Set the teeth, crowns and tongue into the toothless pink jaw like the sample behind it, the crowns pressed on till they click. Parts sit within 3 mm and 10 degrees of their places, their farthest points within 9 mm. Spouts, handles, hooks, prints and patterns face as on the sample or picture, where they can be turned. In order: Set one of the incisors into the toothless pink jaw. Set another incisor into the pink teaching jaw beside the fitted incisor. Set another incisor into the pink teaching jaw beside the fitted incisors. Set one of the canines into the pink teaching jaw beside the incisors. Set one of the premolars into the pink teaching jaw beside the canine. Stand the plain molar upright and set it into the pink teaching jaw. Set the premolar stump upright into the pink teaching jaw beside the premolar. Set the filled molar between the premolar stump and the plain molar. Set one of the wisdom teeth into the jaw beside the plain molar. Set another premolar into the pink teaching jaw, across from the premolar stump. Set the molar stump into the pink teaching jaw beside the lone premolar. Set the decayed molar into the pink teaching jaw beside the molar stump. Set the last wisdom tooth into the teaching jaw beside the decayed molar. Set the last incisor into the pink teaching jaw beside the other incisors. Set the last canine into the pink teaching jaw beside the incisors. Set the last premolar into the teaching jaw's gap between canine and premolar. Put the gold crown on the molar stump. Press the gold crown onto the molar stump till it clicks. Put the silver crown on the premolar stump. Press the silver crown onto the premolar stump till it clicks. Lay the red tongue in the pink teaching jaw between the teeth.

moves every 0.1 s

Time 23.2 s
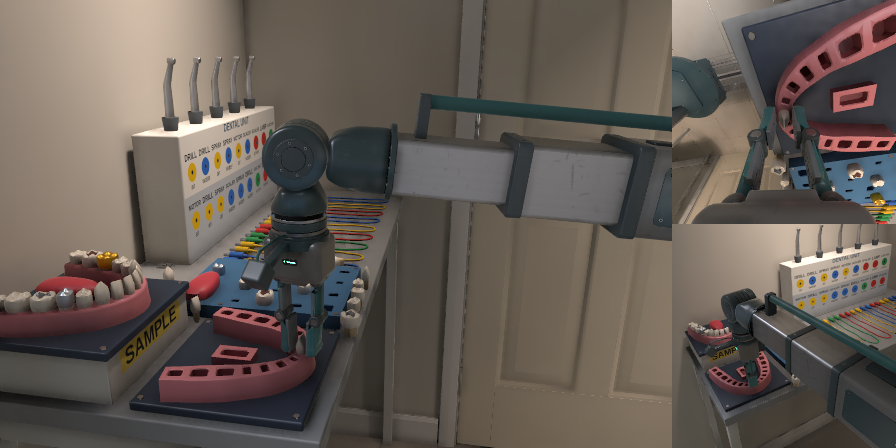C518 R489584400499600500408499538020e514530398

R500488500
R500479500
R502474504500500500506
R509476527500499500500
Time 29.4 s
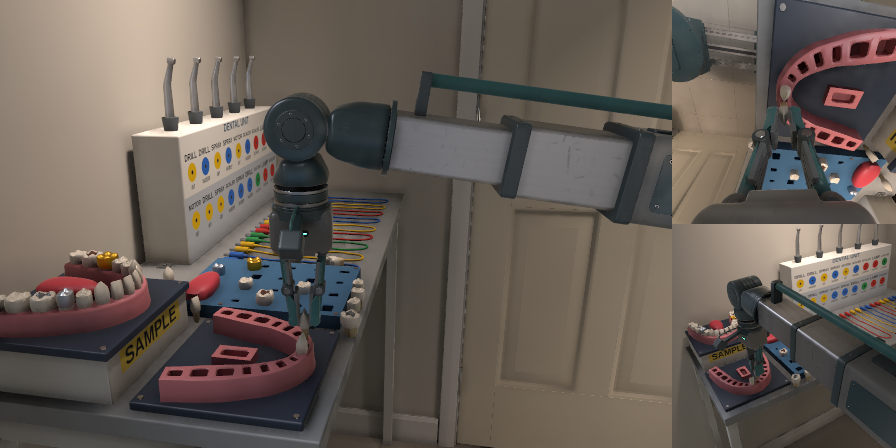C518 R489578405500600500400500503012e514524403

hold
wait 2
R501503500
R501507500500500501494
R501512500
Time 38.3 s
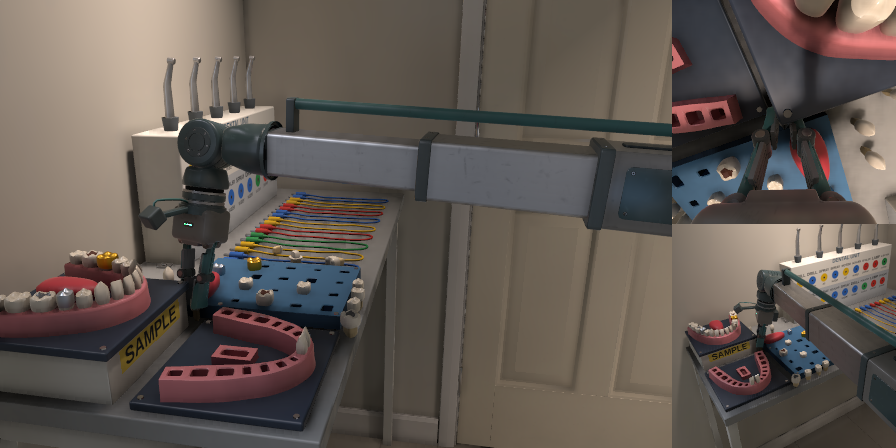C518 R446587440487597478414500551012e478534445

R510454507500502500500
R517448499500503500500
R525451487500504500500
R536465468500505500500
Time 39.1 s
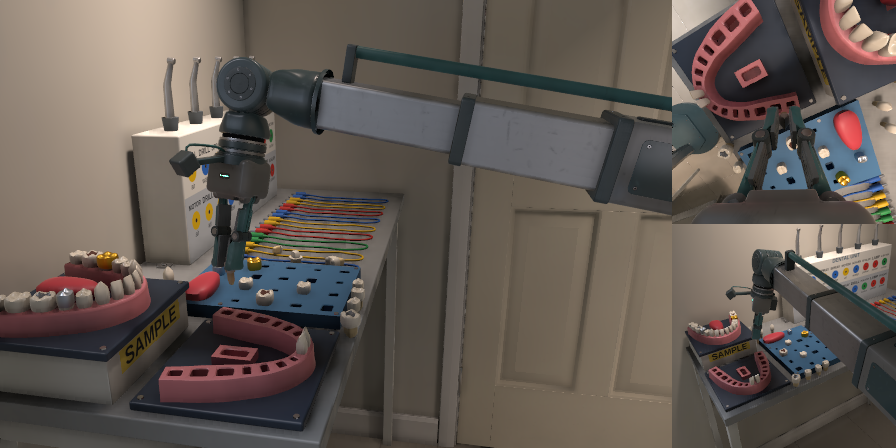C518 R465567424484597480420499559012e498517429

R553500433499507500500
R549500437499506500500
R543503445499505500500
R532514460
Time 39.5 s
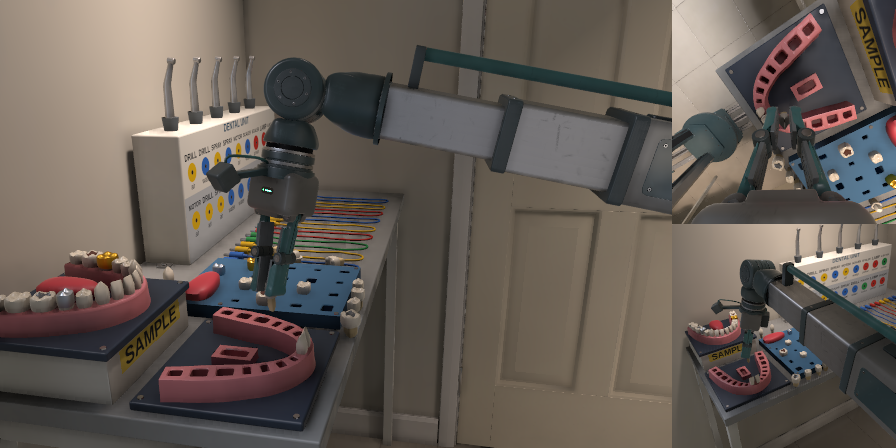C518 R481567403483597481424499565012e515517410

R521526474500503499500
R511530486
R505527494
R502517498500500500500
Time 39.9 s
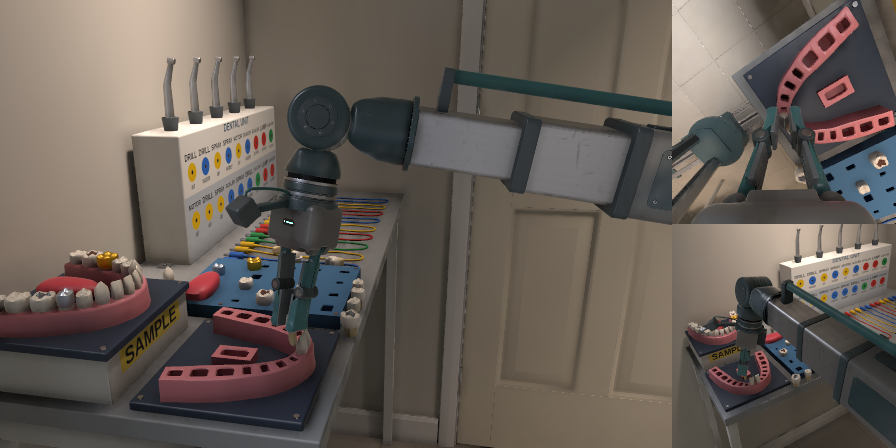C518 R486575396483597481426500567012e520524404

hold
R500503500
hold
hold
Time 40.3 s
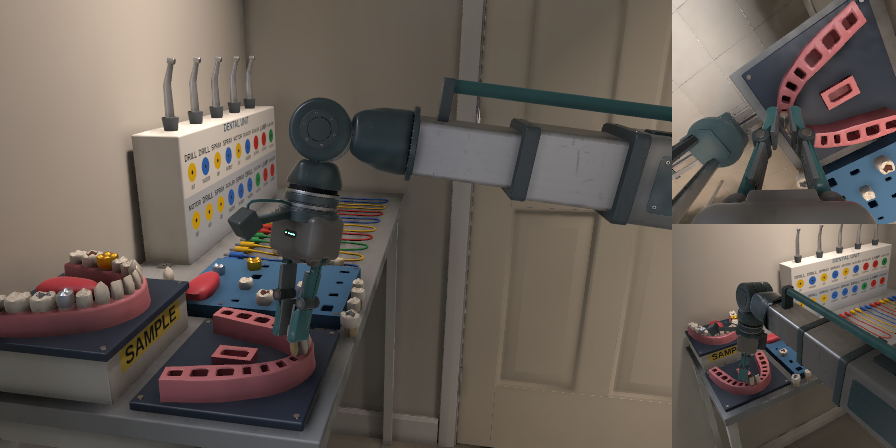C518 R486578396483597481426500567012e520526404

hold
R500503500500500501500
R500507500501500501494
R500513500
R500517500501500501500
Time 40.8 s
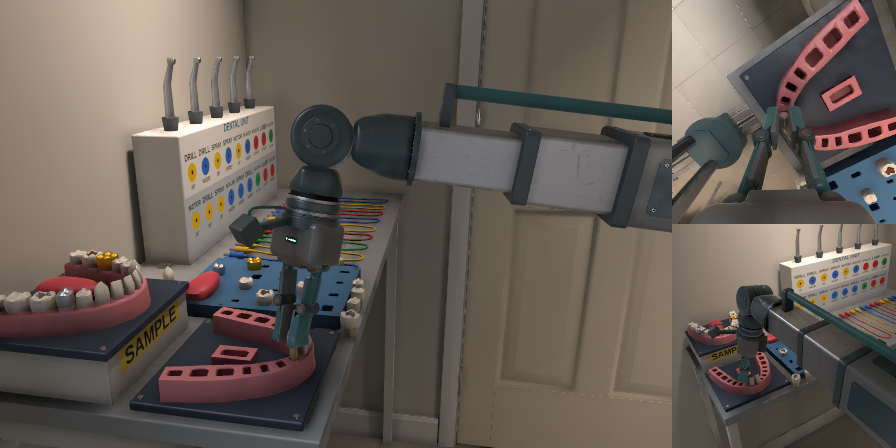C518 R486580396482597482426499567012e521527404

R500518500
R500517500
R500513500
hold
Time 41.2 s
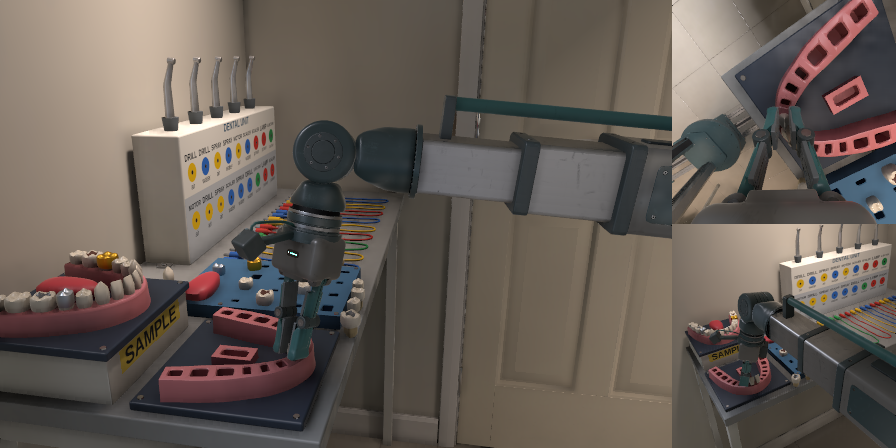C518 R486583396481596482426498567011e521531404

R500507500
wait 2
R500504500
R500502500500500499510
R500501500500500499508
hold
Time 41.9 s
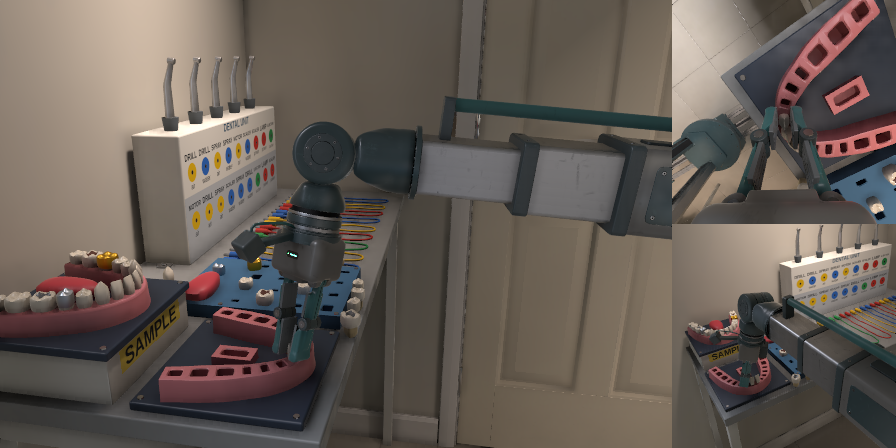C518 R486584396481597482426498567020e521531404

hold
hold
hold
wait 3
R500494500
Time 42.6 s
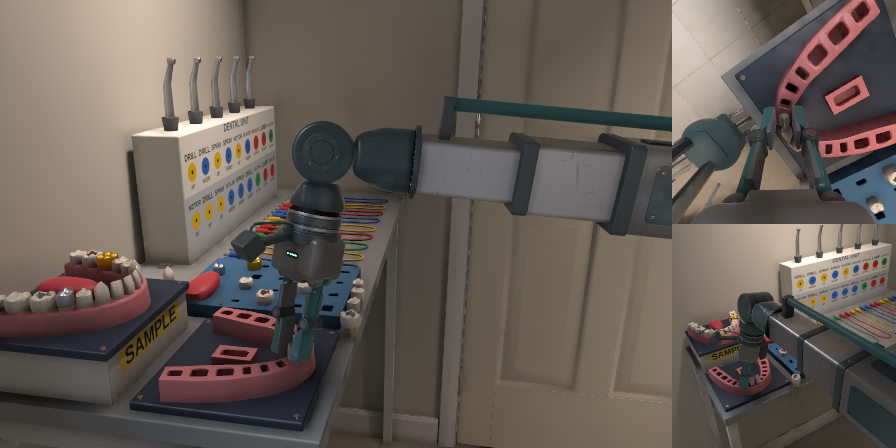C518 R486584396481597482426498567019e521531404

R499486500
R496474504
R490467510501500500510
R478469522502500499500
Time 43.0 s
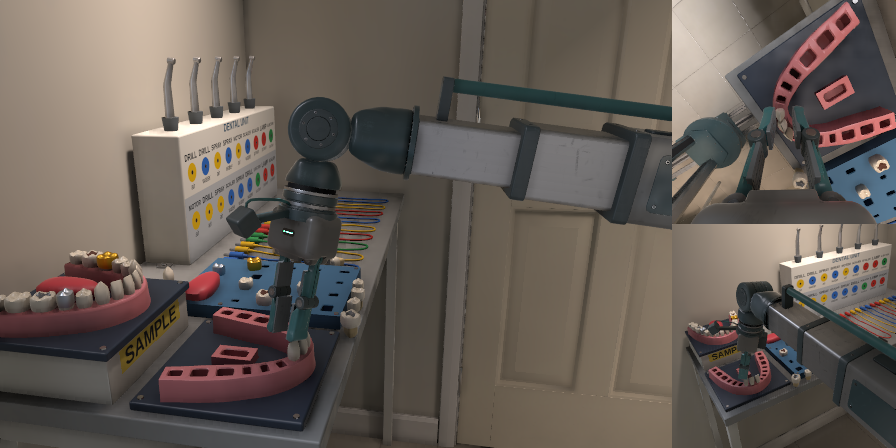C518 R484576398481597483426498567022e520526404

R465479534503500497500
R452489545504500496500
R445496553504500495500
R441499557505500495500
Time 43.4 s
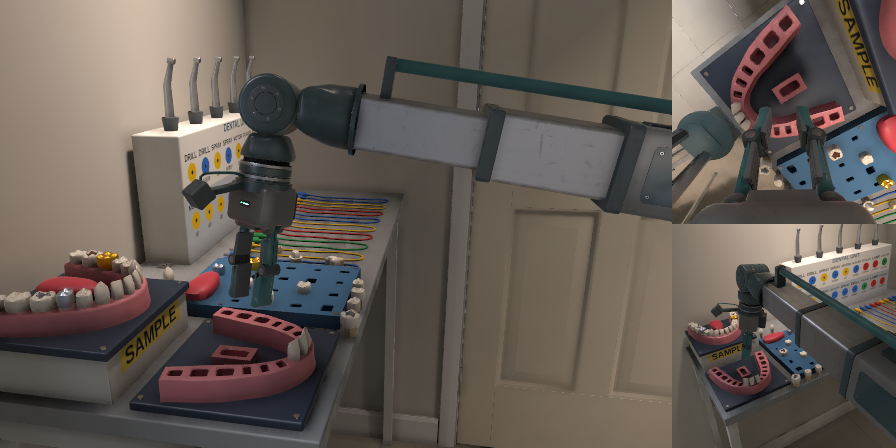C518 R470572412486598486426499567029e505520414

R440500558506501494500
R439500558506501494500
R440500559506501494500
R440500559506500494500
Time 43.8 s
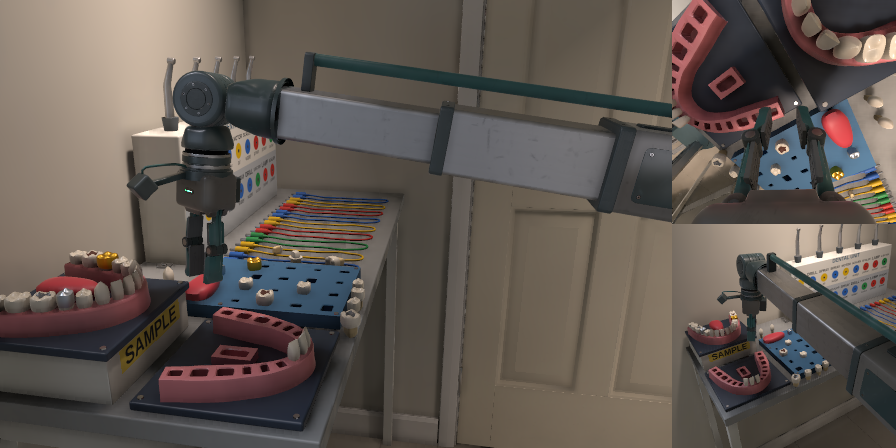C518 R452572431492599492426500567029e483519428

R440500559506500495500
R441501557506501495500
R444505554505501495500
R453515545504501496500
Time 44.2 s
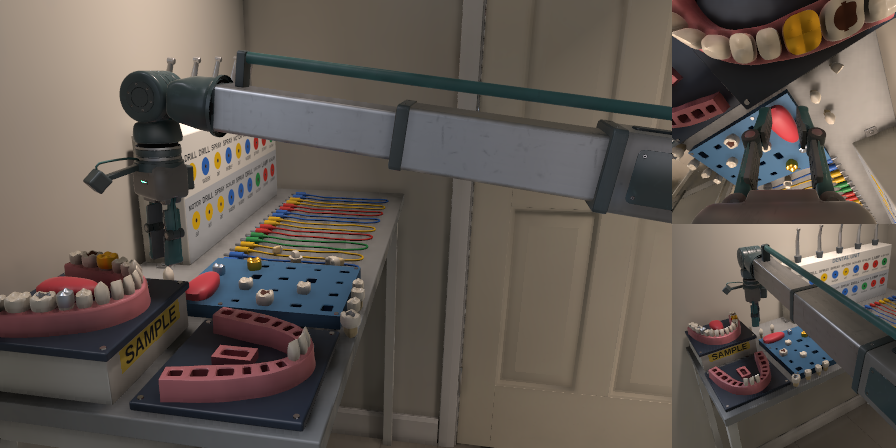C518 R434573449498600498427500568029e461518442

R465525535
R478529521502500499500
R489525511
R496517504
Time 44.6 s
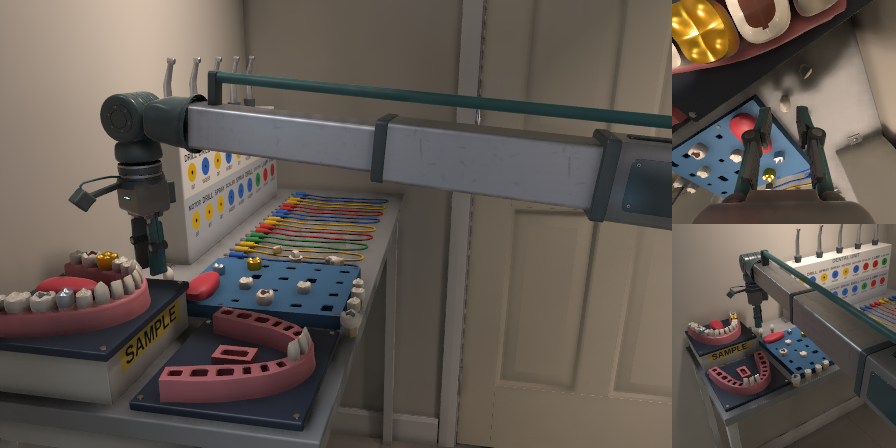C518 R426581456500600500427500568029e450525449

hold
hold
hold
hold
R500505500
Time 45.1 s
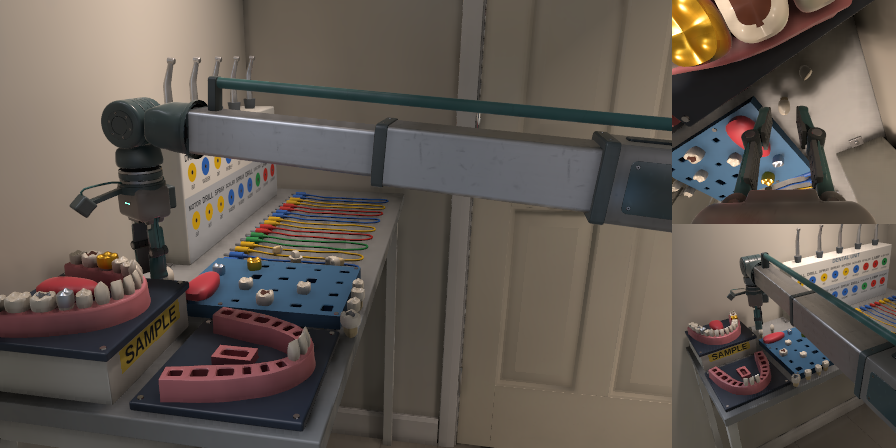C518 R426582456500600500427500568029e450527449

R500510500500499500500
R500516500
R500520500
R500518500500499500500
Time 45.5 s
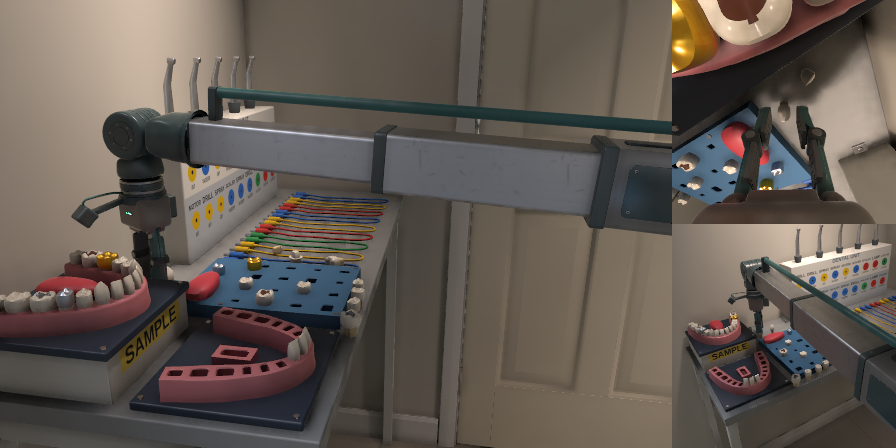C518 R426587456500600500426500567029e450531449

R500514500
R500508500
hold
hold
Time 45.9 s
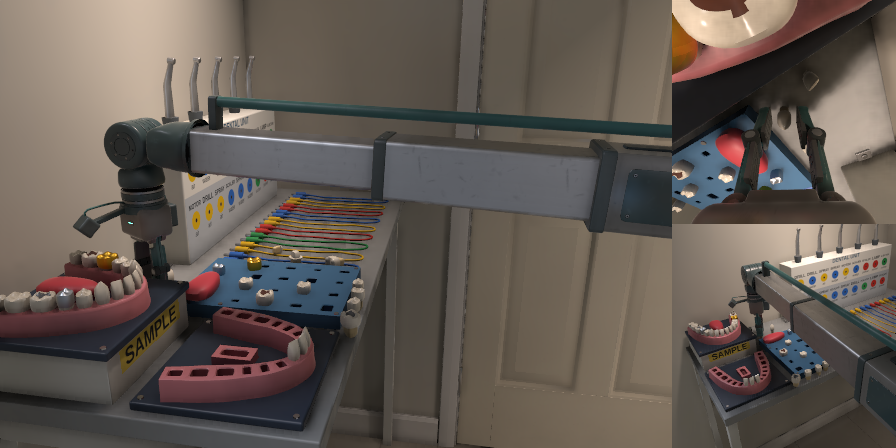C518 R426590456500600500426500567029e450534449

R500500500500500500486
hold
hold
hold
hold
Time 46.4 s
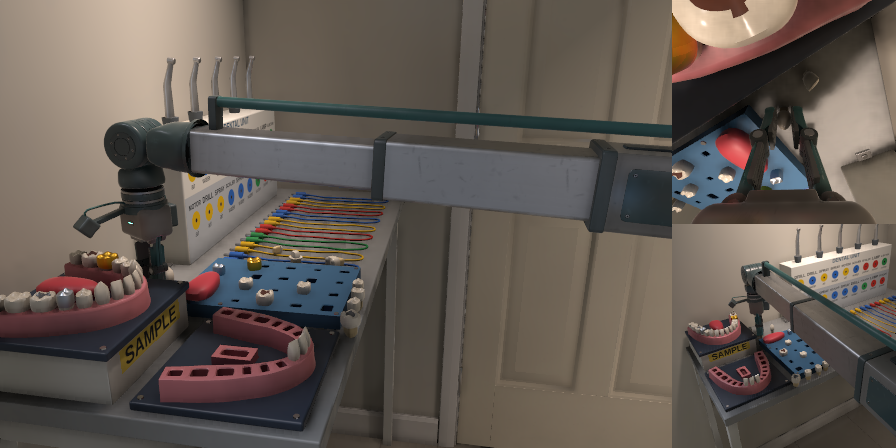C518 R426590456500600500426500567016e450534449

hold
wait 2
R500493500
R500485499
R503468496500501500500
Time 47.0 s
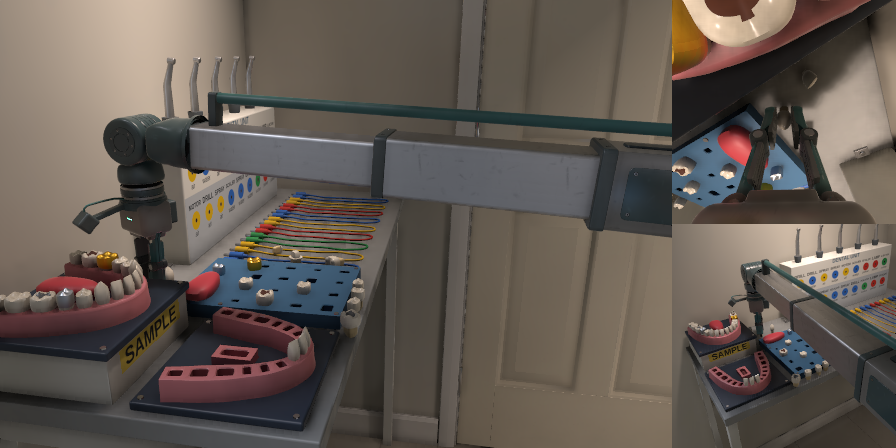C518 R426587456500600500426500567016e450533449

R508454491500502500500
R520448479500504500500
R532450466500506500500
R544464452500507500500
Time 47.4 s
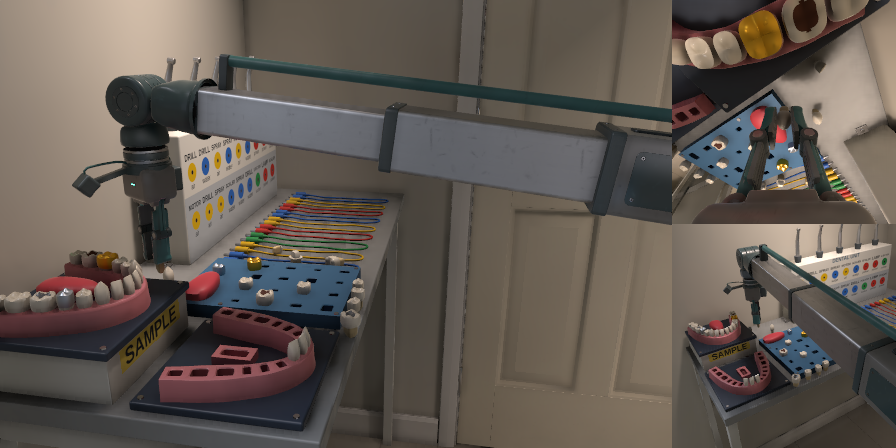C518 R433572449500600500429500570016e455520444

R552477443500508500500
R557490439500509500500
R558496437500509500500
R559499437500510500500
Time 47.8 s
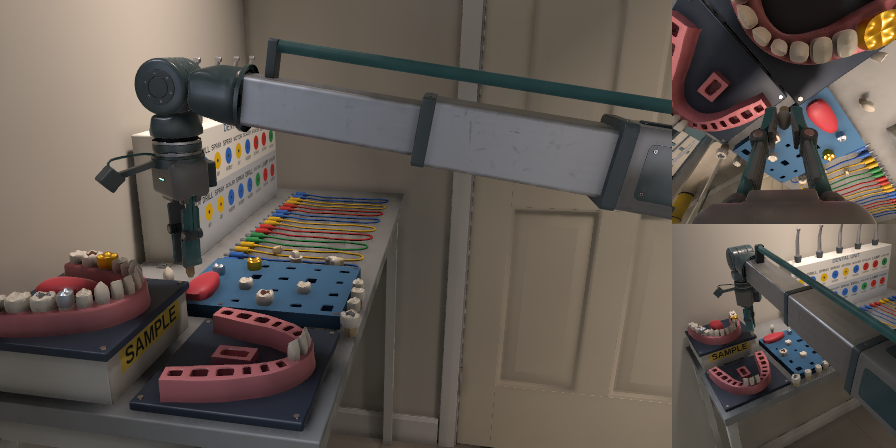C518 R450568430499600500436499577016e472515427

R559500436500509499500
R559501436499509499500
R559501437499509499500
R557502439499508500500
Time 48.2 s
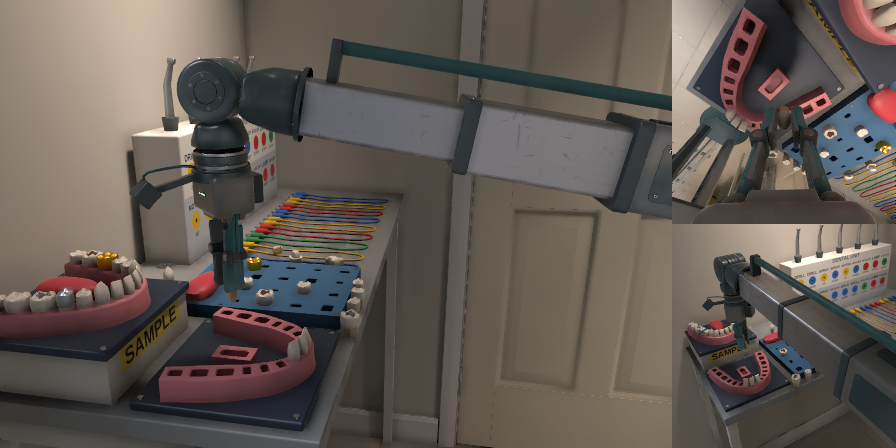C518 R468568409500600500444500583016e490515409

R553504443500507500500
R543515454500505500500
R530525466500504500500
R517530481
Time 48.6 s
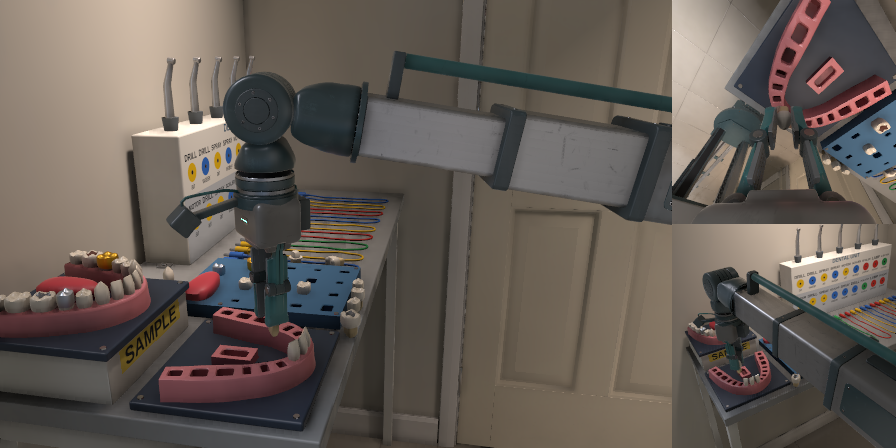C518 R481573395499600501449499586016e505519394

R508526491
R503517497
hold
hold
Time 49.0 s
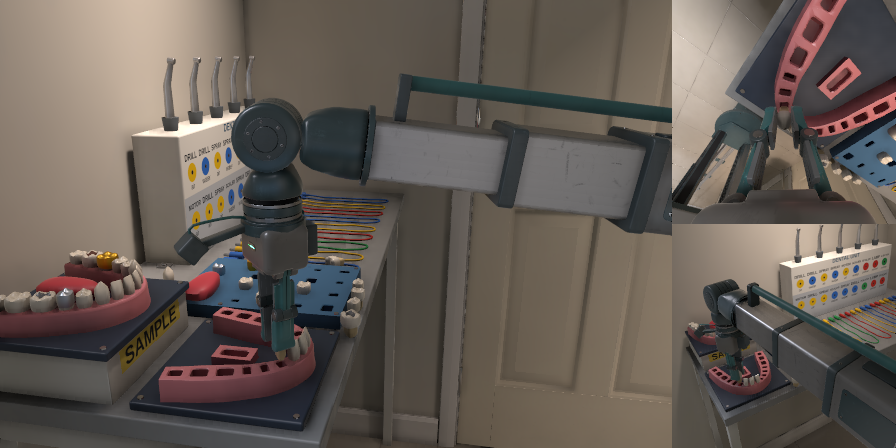C518 R482578393500600500449500586016e507524393

R500501500
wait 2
R500504500
R500507500500500500492
R500513500
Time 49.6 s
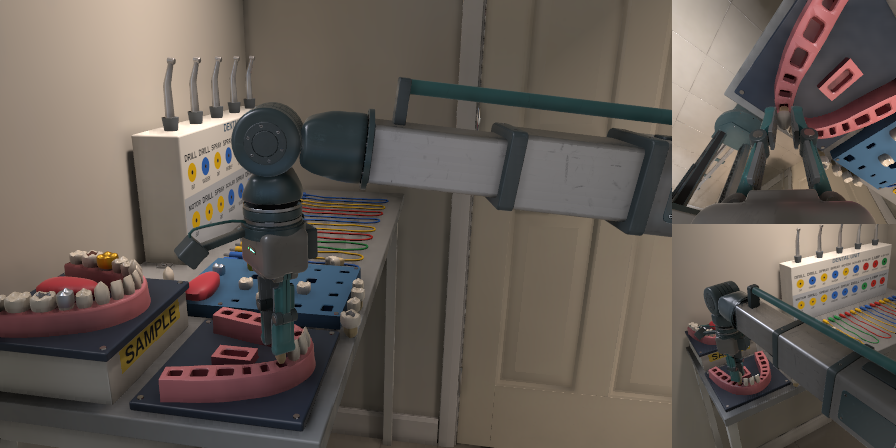C518 R482580393500600500449500586016e507525393

R500516500
R501518500
R500518500
R500514500
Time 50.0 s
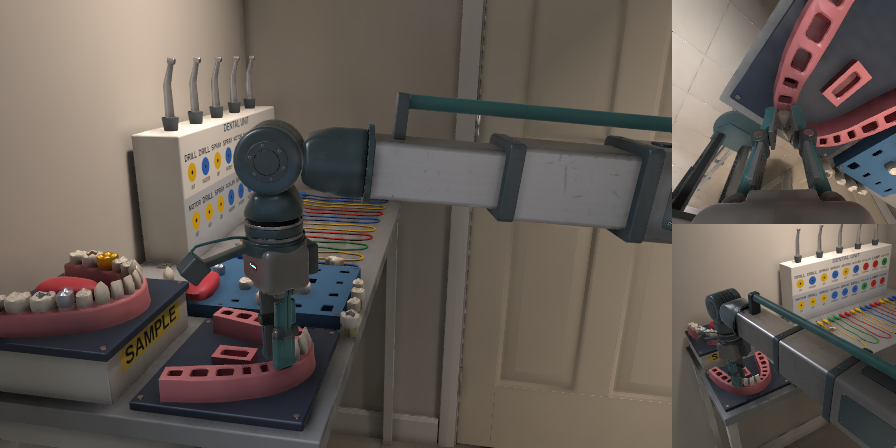C518 R482584394499600500449499586016e507529393

R500509500
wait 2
R500504500
R500502500500500499510
R500501500500500499508
hold
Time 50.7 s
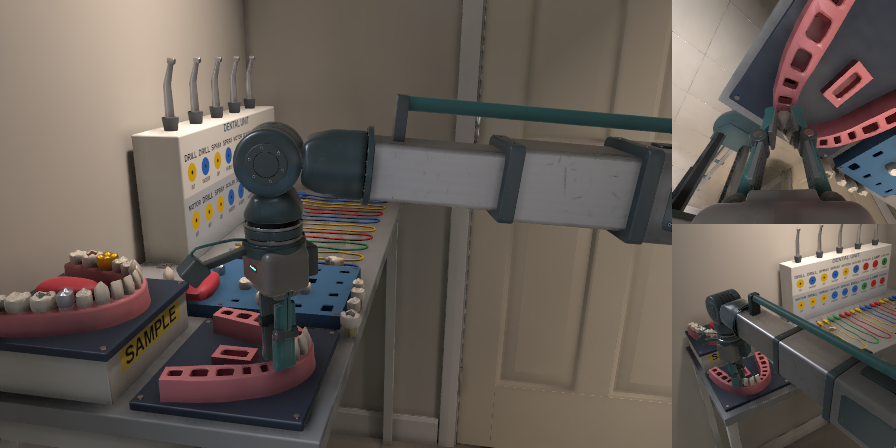C518 R482585394500600500449500586018e507530393

hold
hold
hold
hold
R500493500
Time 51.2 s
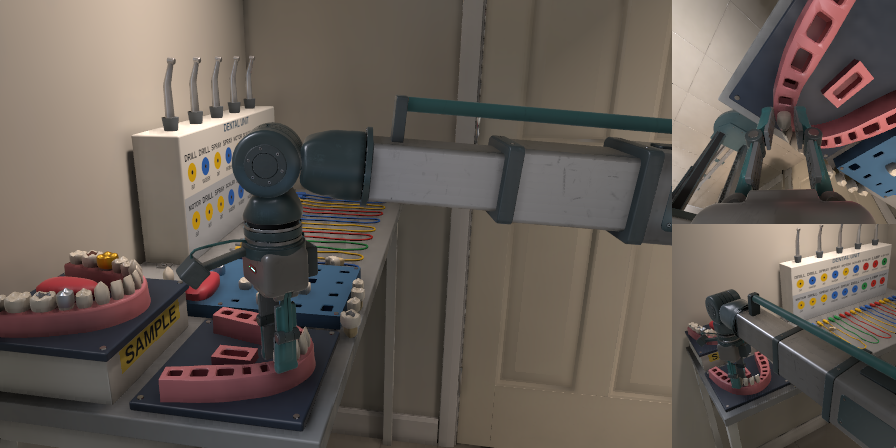C518 R482585394500600500449500586024e507530393

R500487500
R500477500
R502472504500498500510
R511475525500492500500
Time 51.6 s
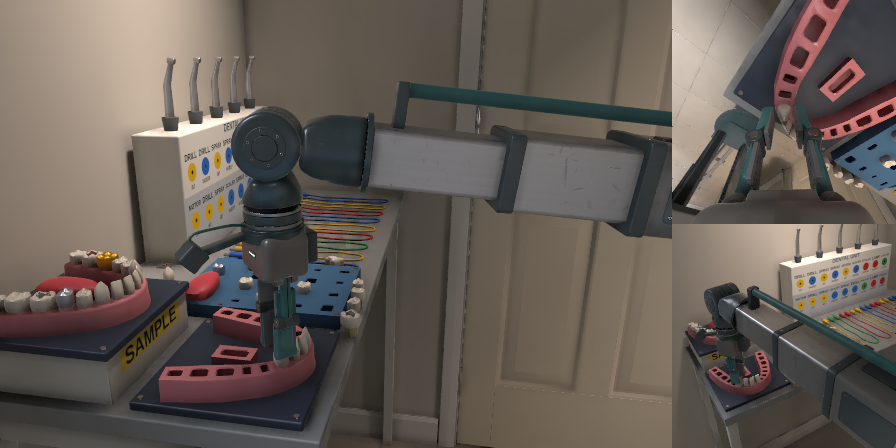C518 R482579394500600500449500586024e507525393

R522482549500483500500
R530491568500475500500
R534495575500469500500
R534498576500466500500
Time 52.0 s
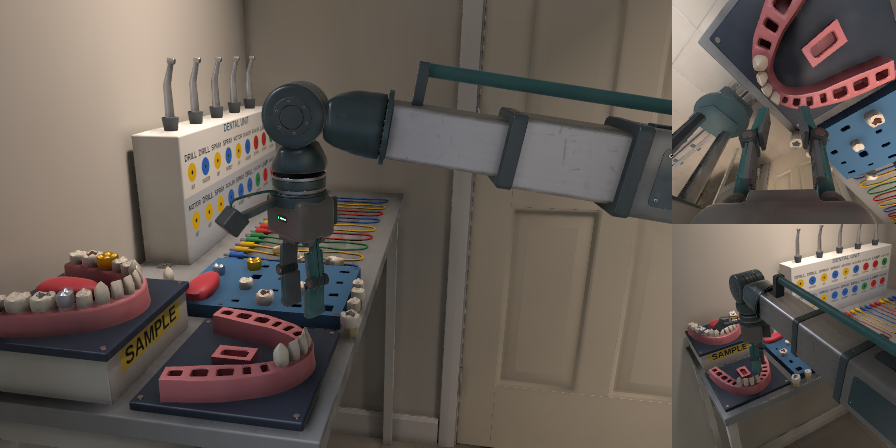C518 R490574411500600500431500573034e515521407

R534500576500465500500
R534503576500464500500
R533507574500465500500
R530515566501470500500
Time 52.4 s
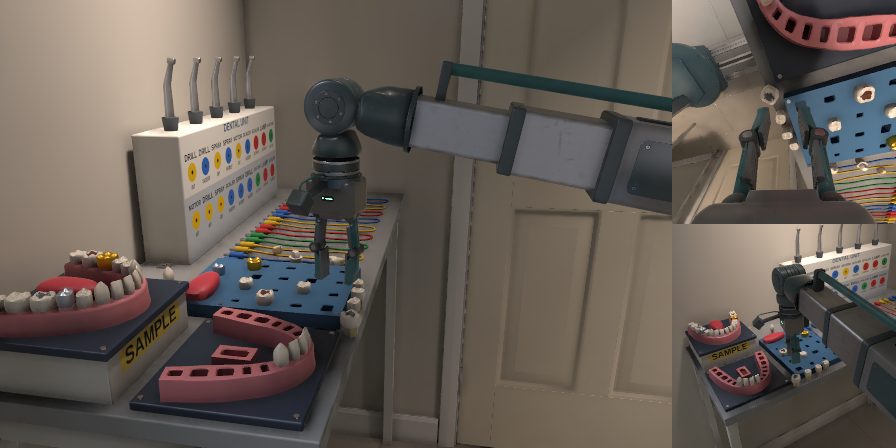C518 R501575434500600499409500542034e525522428

R525523555501477500500
R517526536501486500500
R509523520
R503515508
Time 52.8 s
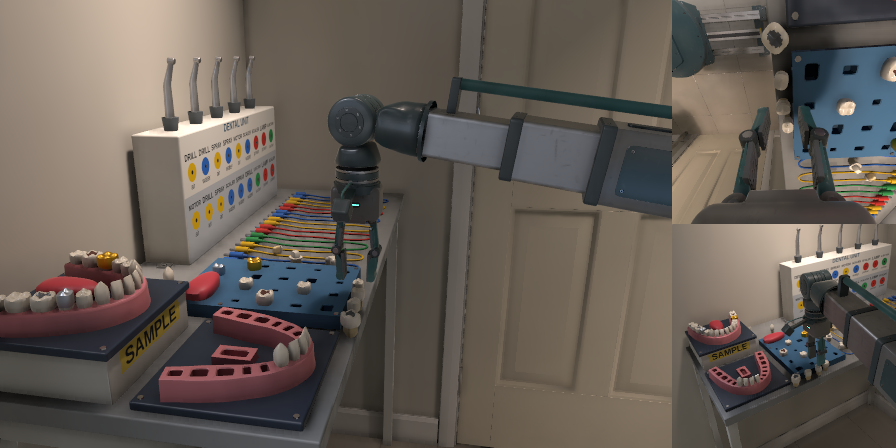C518 R508582448499600500403500523034e531528439

R501508503
R500503501500499500500
hold
hold
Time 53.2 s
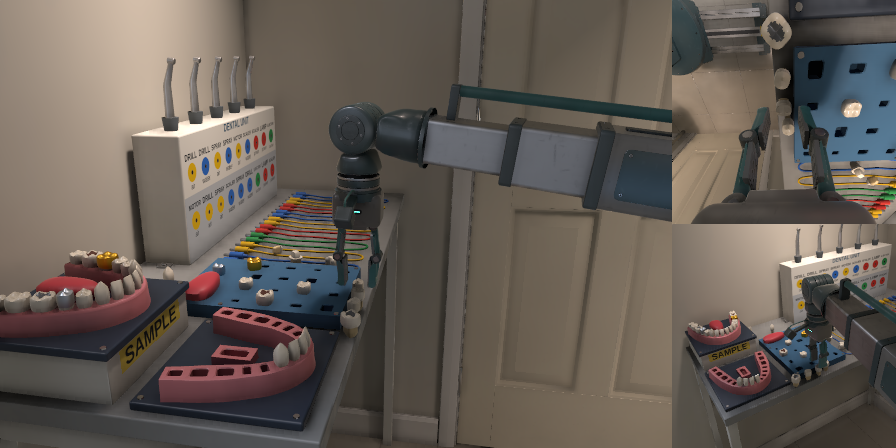C518 R508584449500600500402500522034e531530440

hold
R500506500
R500512500
R500516500
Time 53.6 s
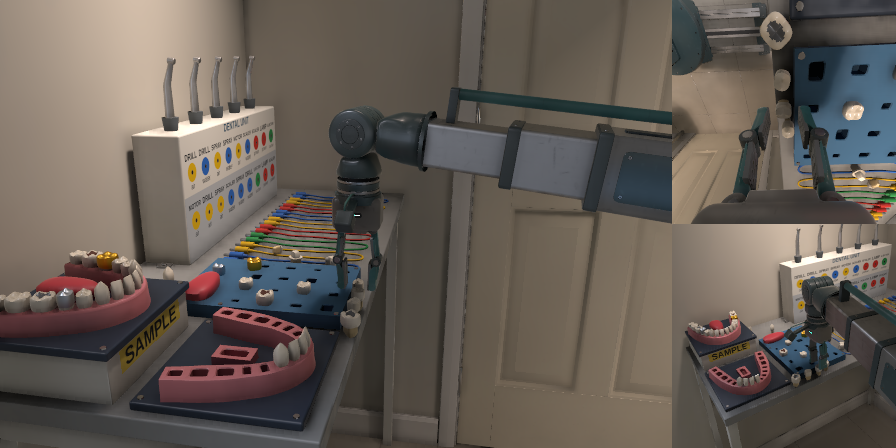C518 R508586449500600500402500521034e531531440

R500515500
hold
hold
hold
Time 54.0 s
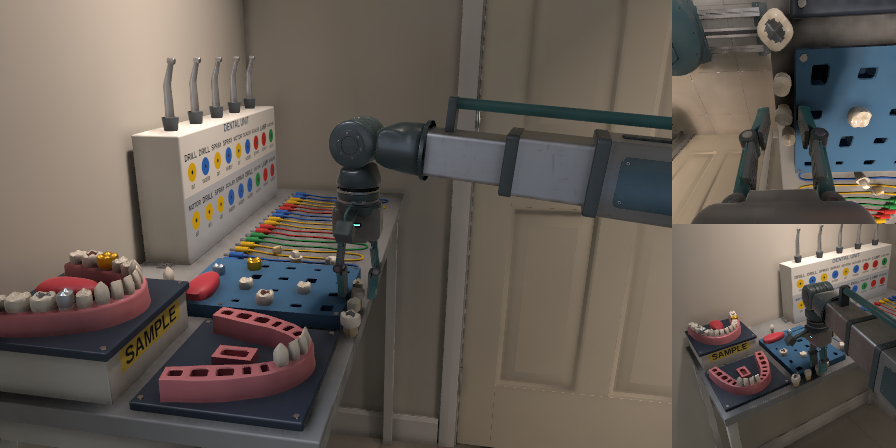C518 R508589449500600500402500521034e531534440

R500501500500500500485
hold
hold
hold
hold
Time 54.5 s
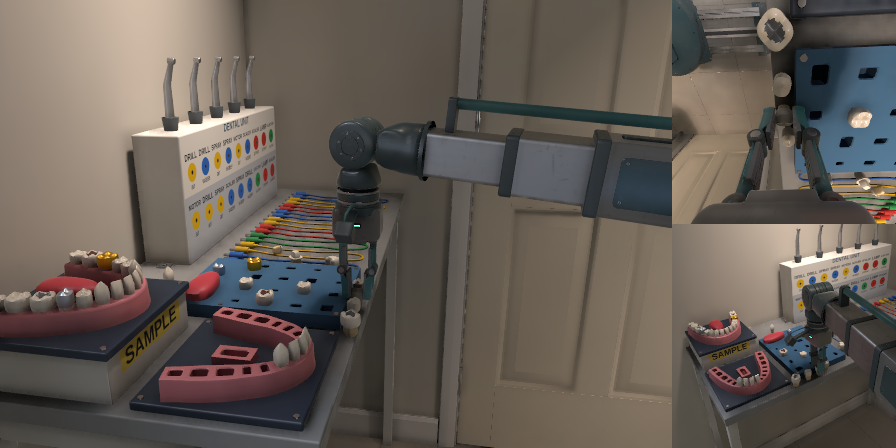C518 R508589449500600500402500521020e531534440

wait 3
R500494500
R500486499
R500471499500503500500
R499458497500506500500
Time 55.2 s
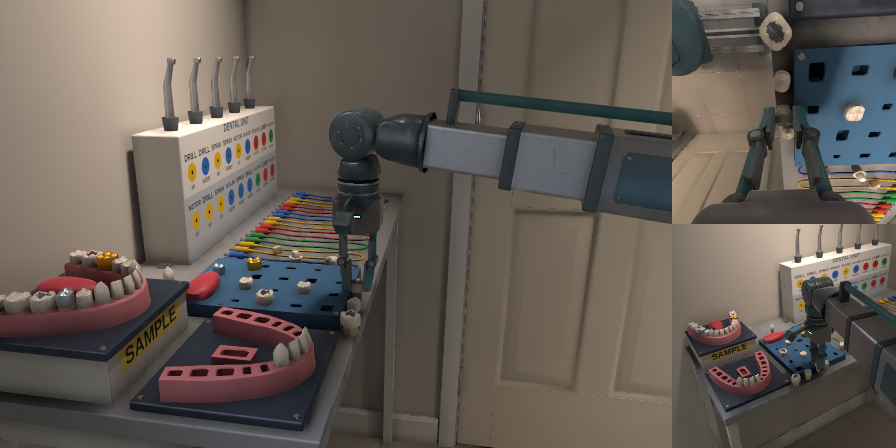C518 R508584449500600500403500522020e531531440

R495449489500513500500
R489449479500519500500
R481460463500525499500
R474475449500529499500
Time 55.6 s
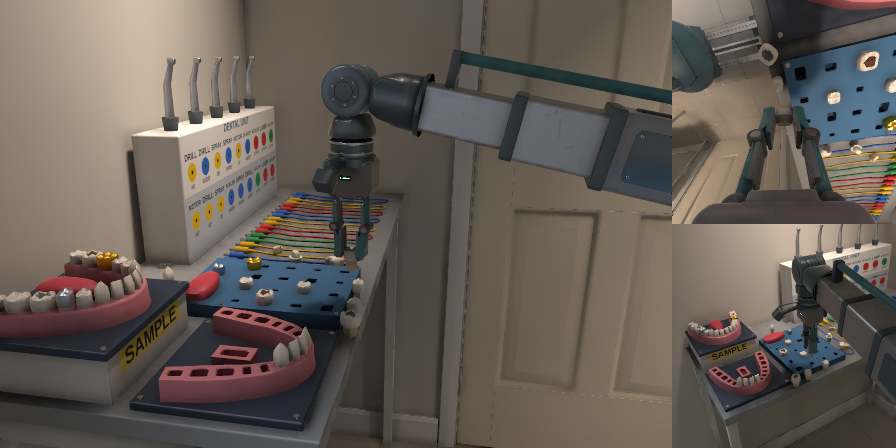C518 R504569442500600500409500542020e529518435

R468488437500532499500
R465496431500534500500
R464499428500535500500
R464500428500536501500
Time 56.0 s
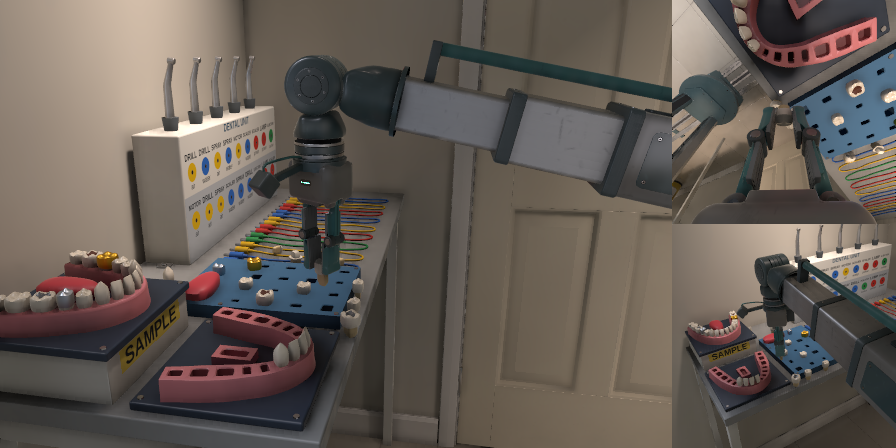C518 R493567421500600501430500571020e518516418

R463500428500536501500
R464501430499535501500
R468502437499529500500
R474506447499523500500
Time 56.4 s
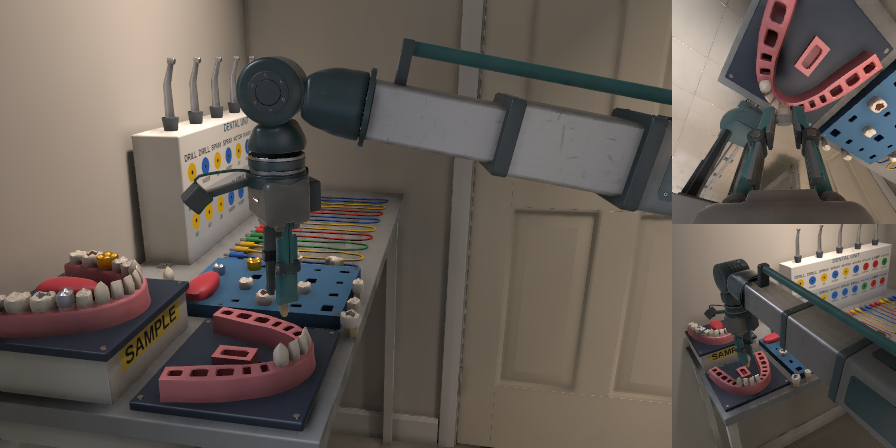C518 R482568400500600500460500591020e507515400

R482516462499515500500
R488527476499510500500
R494529488
R497525495
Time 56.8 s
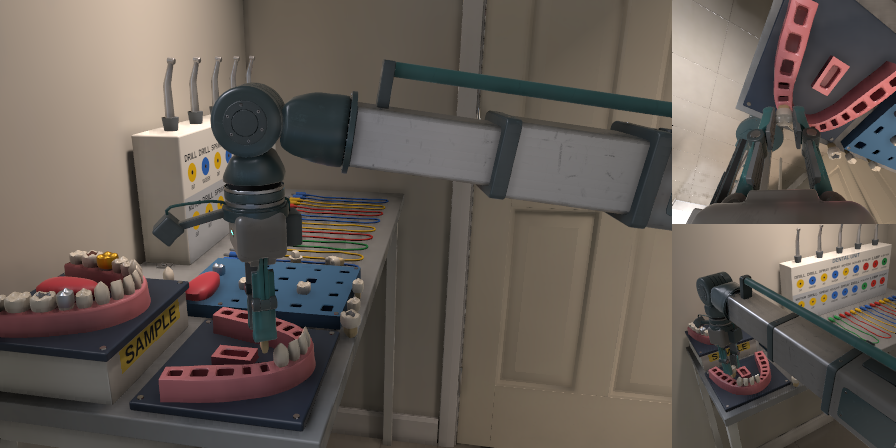C518 R478575392500600500470500595020e502521392

R500516498500501500500
R500508500
hold
hold
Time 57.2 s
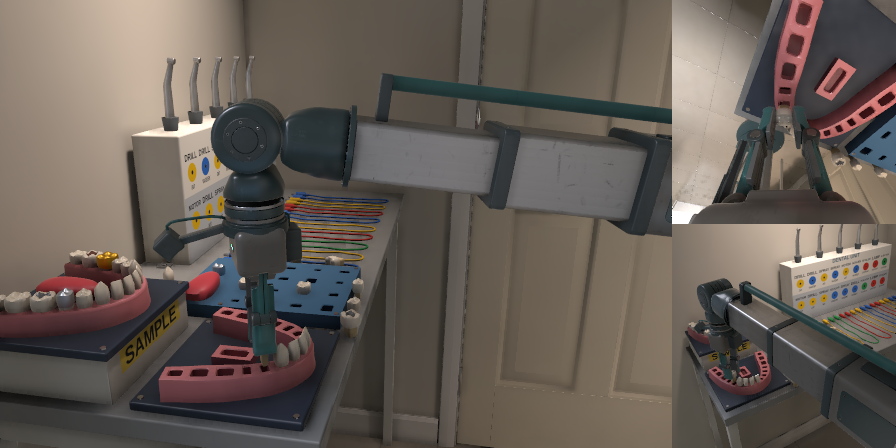C518 R478578392500600500471500596020e502524391

hold
R500503500500499501500
R501507500500499501490
R501512500
R501516500
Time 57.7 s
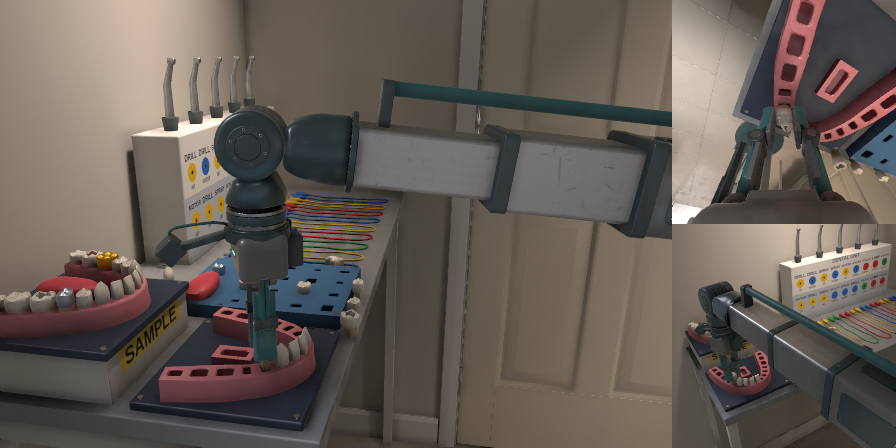C518 R478580392499600500470500595020e503526391

R500518500
R500518500
R500514500
hold
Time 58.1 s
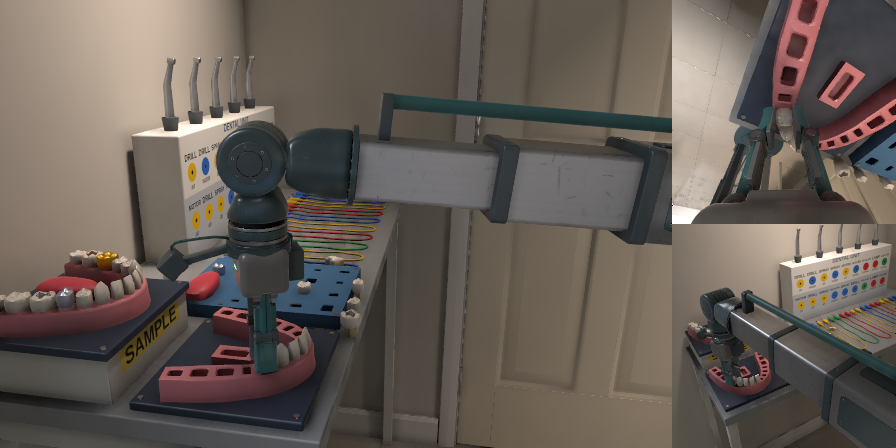C518 R478584392499600500470500595019e503529391

hold
R500504500
R500501500500500500510
R500501500500500500508
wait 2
